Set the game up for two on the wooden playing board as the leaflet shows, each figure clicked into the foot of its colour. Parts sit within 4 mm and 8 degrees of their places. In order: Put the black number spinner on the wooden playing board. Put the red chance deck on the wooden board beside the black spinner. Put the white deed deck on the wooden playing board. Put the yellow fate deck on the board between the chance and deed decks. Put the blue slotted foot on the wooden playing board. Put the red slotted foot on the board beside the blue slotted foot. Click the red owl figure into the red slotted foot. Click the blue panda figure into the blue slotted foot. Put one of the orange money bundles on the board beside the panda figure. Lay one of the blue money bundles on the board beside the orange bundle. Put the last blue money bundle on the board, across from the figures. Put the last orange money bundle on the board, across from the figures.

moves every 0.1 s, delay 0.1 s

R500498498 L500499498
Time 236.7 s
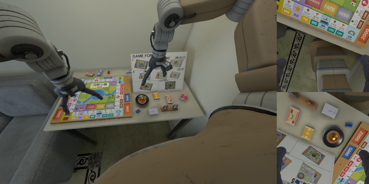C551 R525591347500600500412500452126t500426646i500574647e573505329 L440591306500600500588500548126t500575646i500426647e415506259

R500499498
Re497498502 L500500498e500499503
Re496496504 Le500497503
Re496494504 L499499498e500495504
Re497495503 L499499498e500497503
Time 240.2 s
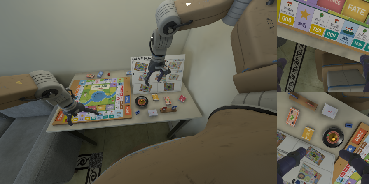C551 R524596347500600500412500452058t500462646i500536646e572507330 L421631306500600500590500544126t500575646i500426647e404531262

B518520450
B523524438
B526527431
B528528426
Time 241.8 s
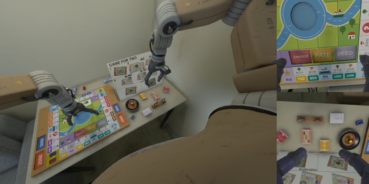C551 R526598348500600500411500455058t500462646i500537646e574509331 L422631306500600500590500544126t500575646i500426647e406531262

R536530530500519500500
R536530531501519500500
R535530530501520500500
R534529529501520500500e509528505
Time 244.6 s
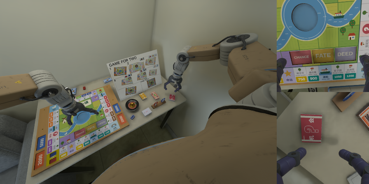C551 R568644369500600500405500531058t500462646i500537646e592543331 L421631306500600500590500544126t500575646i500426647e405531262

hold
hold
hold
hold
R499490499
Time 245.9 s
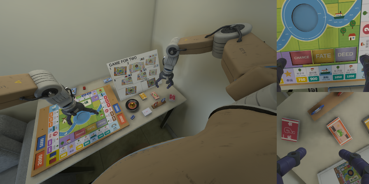C551 R543631367500600500401500512058t500462646i500537646e576536336 L421631306500600500590500544126t500575646i500426647e405531262

R440498494500489500500
R442498495500490501500
R441498495501490501500e443501498
R442498495501489500500
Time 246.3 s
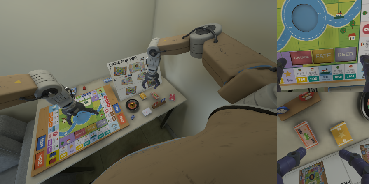C551 R519631366500600500400500497058t500462646i500537646e555537337 L421631306500600500590500544126t500575646i500426647e405531262

R445498495500490500500
R464499495500493501500
R486498497
R500498499
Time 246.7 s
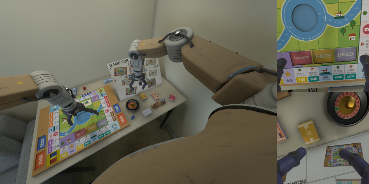C551 R501632365500600500401500485058t500462646i500537646e540539334 L421632306500600500590500544126t500575646i500426647e406532262

hold
B500500499
B500500493
R501498498 B500500483
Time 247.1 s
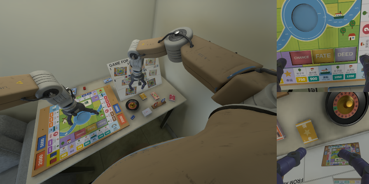C551 R500632365500600500401500485058t500462646i500537646e540539334 L421632306500600500590500544126t500575646i500426647e406532262

B501500469
B501500457
B501500445
B500500436
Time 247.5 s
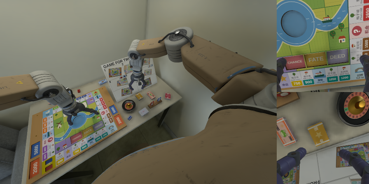C551 R501632365500600500401500485058t500462646i500537646e542539333 L421632306500600500590500544126t500575646i500426647e407532264

B501500428
B501500424
B501500419
B501500418
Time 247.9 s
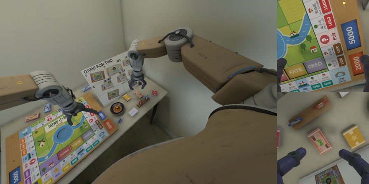C551 R501632365500600500401500485058t500462646i500537646e543539333 L421632306500600500590500544126t500575646i500426647e407532265

B501500421
B501500424
B501500430
B501500438
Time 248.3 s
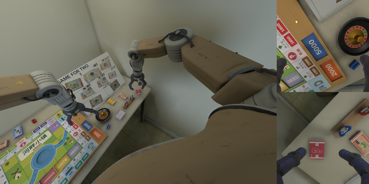C551 R500632365500600500401500485058t500462646i500537646e542539333 L421632306500600500590500544126t500575646i500426647e407532264

B500500448
B500500459
B500500471
B501500485
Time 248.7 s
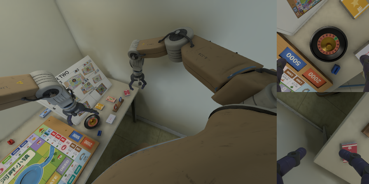C551 R500632365499600500401499485058t500462646i500537646e540539334 L421632306500600500590500544126t500575646i500426647e406532262

hold
L499499498
hold
hold
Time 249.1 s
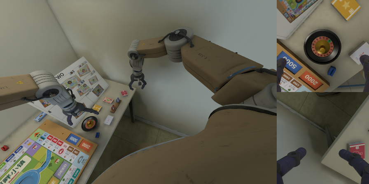C551 R500632365500600500401500485058t500462646i500537646e540539334 L421632306500600500590500544126t500575646i500426647e406532262

hold
L500514498
L500530498
L500539498e508536504
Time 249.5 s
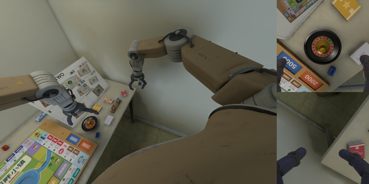C551 R500632365500600500401500485058t500462646i500537646e540539334 L421636306500600500590500544126t500575646i500426647e406536262

L501537499e508536501
L500529497
L500518498
L500507498
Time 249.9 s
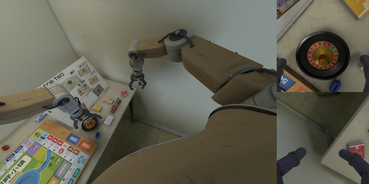C551 R500632365500600500401500485058t500462646i500537646e540539334 L421650306500600500590500544126t500575646i500426647e409547263

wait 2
L500498499
Lt500495500i500505500
hold
Lt500495500i500505500
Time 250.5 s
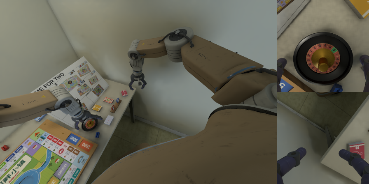C551 R500632365500600500401500485058t500462646i500537646e540539334 L421651306500600500590500544121t500569646i500431647e409548263

Lt500496500i500504500
Li500504500
Lt500497500i500504500
Lt500497500i500504500
Lt500497500i500504500
Lt500497500i500504500
Lt500497500i500504500
Lt500497500i500504500
Lt500497500i500504500
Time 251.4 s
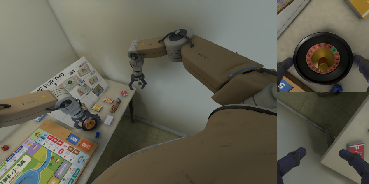C551 R500632365500600500401500485058t500462646i500537646e540539334 L421651306500600500590500544102t500560646i500442647e409548263

Lt500503500i500504500
Lt500499500
Lt500491501i500512501
Lt500484501i500522500
L500497498t500484501i500525500
R499498498 L500490498t500482500i500527499
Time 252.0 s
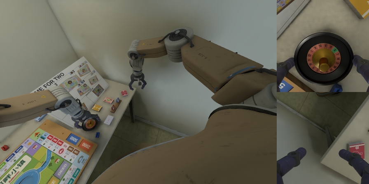C551 R500632365500600500401500485058t500462646i500537646e540539334 L421651306500600500590500544097t500559646i500445647e409547263

R498498498 L500480498i500527499
L497464494
L492453488
L483458476
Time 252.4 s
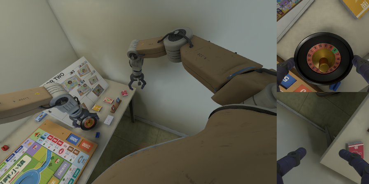C551 R500632365500600500401500485058t500462646i500537646e539539334 L420641305500600501590500544097t500558646i500445647e403538260

L475473463
L468487454
L467495452
L466498452
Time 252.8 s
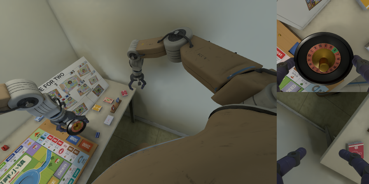C551 R500632365500600500401500485058t500462646i500537646e539539334 L409632290500600501590500544097t500558646i500445647e387531247

L467499453499499500500
L467499452
L468499452e472505452
L468499454e475510449
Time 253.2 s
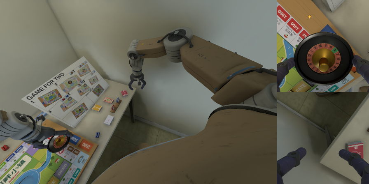C551 R500632366500600500401500485058t500462646i500537646e539539334 L396632271500600501589500545097t500558646i500445647e374530229

L467499453e480509448
L467499452e485507447
L468499453e490510447
R502499499 L468499454500499500500
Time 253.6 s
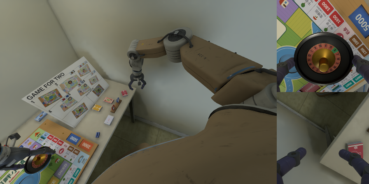C551 R500632366500600500401500485058t500462646i500537646e539539334 L382632252500600501589499545097t500558646i500445647e367534205

L469502456
L474516462
L481530471
L490532484499500501500
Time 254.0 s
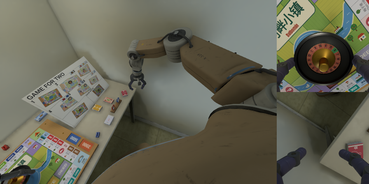C551 R500632366500600500401500485058t500462646i500537646e539539335 L369637236501600501589499545097t500558646i500445647e367539190

L497523495
L501511499
L502502499
hold
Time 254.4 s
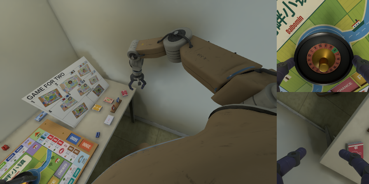C551 R500632366500600500401500485058t500462646i500537646e539539334 L368646233500600500589500545097t500558646i500445647e367541191

hold
hold
hold
R503499499 L502498501
R504499499 L503498502
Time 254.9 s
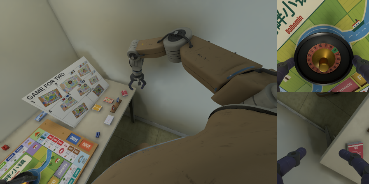C551 R500632366500600500401500485058t500462646i500537646e539539335 L368646233500600500589500546097t500558646i500445647e367541191

hold
hold
hold
L500499499
L499500499
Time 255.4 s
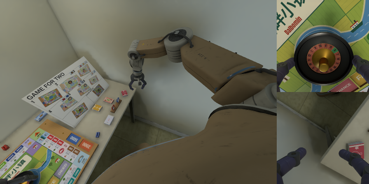C551 R501632366500600500401500485058t500462646i500537646e540539335 L368646234500600500589500545097t500558646i500445647e366541191

L499501499
hold
L501500500
R502499499 L502501500
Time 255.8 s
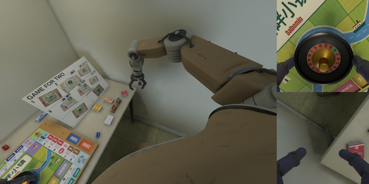C551 R501632366500600500401500485058t500462646i500537646e540539335 L367647234500600500589500545097t500558646i500445647e366541192

L502502500
L501503500
hold
hold
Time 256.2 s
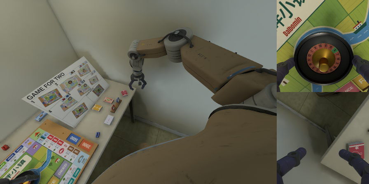C551 R501632366500600500401500485058t500462646i500537646e540539335 L367648234500600500589500545097t500558646i500445647e366542193

hold
Lt500491501i500514501
Lt500500501i500500501
Lt500502500i500498500
Lt500504500i500496500
Lt500506500i500493500
hold
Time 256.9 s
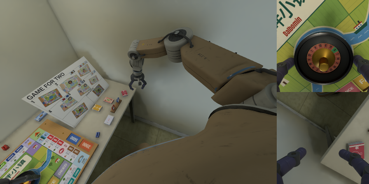C551 R501632366500600500401500485058t500462646i500537646e540539335 L367648234500600500589500545107t500564646i500440647e366542193

Lt500501500
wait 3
L501494499
L501486499i500500499
L505473502
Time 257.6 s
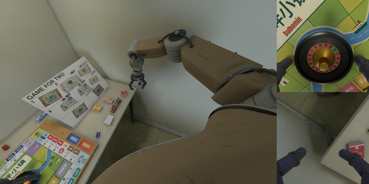C551 R501632366500600500401500485058t500462646i500537646e540539335 L367647234500600500589500546112t500565646i500436647e366541191

L513459508
L523461516500497500500
L535474526500491500500
L544487533499486500500
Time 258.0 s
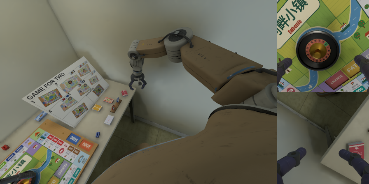C551 R501632366500600500401500485058t500462646i500537646e540539335 L373633239500600501588500548112t500565646i500436646e366537194

L548495534499485499500
L548498534500485499500
L548499534500484500500
L548499534500484500500
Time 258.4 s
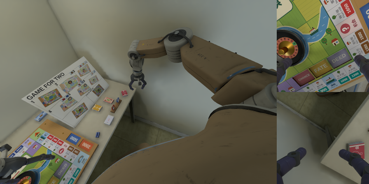C551 R501632366500600500401500485058t500462646i500537646e540539335 L392632252500600500575500566112t500565646i500436646e368537216

L548498534500484499500
L547498534500485499500
L546498534501485500500e529502551
L547499533501484500500e535495551
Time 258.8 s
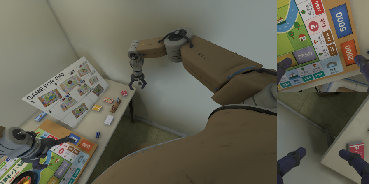C551 R501632366500600500401500485058t500462646i500537646e540539334 L412632266500600500559500580112t500565646i500436646e378539238

L548499534501484500500e539496548
L547498534500485500500e541500542
L546498534500485500500
L546498533501484499500
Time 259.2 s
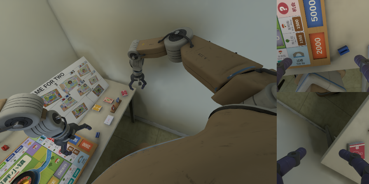C551 R500632366500600500401500485058t500462646i500537646e539539334 L431632281499600500540501592112t500565646i500436646e395538256

L547499533501484499500e548500531
L536499525501489500500e541495523
L518498513501495500500
hold
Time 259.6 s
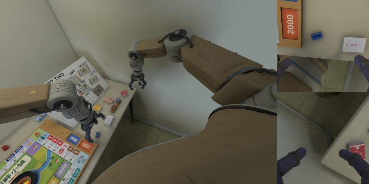C551 R500632366500600500401500485058t500462646i500537646e539539334 L447632293499600500522501597112t500565646i500436646e410537264

L499499498
L499499498
hold
hold
